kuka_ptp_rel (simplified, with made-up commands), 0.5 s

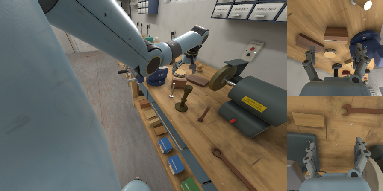R joints 29 0 85 0 -115 0, 515 -241 144, 0 0 -100, 0 100 0, 104. L joints 41 16 57 1 -87 42, 619 442 132, 19 23 -95, -78 62 -1, 104. Torso joints 707. Camera 112 73 438, 37 65 -66, 87 -50 0

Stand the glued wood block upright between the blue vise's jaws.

L: PTP_REL {A1 0.55, A2 -0.37, A3 -6.98, A4 -0.39, A5 6.44, A6 0.04}
